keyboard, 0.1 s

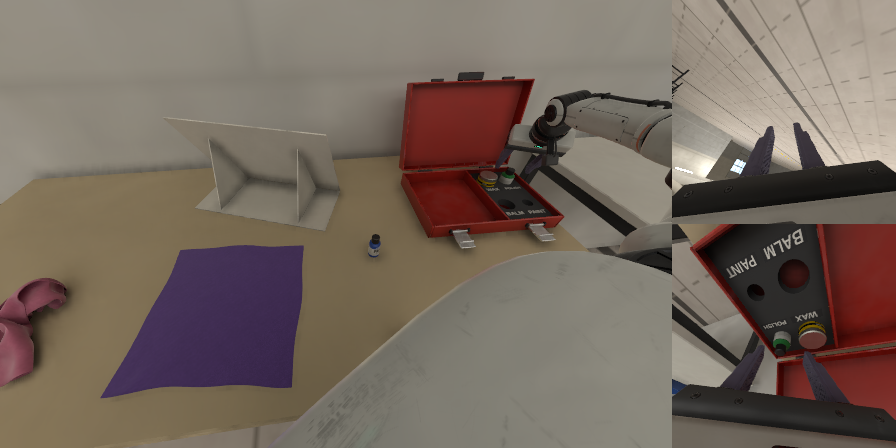R 549 404 666, 24 83 51, -92 2 40, 72. L -748 186 -515, -61 61 -50, 79 49 -35, 36. Base. Head -38 45. Camera 504, 0 70 71, 100 0 0

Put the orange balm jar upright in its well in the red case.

R> a16 r1 s17 k3 q7
